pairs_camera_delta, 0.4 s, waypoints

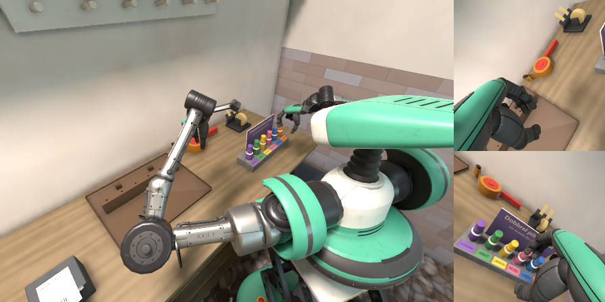R 271 -107 923, -7 73 68, -67 -54 51, 50, tips 15 14 125, 24 80 126, 7 79 126, -10 40 66, -22 39 59. L -90 -30 706, -2 78 63, 34 60 -73, 25, tips 15 -27 124, 24 -67 126, 6 -67 125, -10 -40 66, -21 -39 59. Base. Camera 717, 2 -77 -63

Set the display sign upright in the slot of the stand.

done
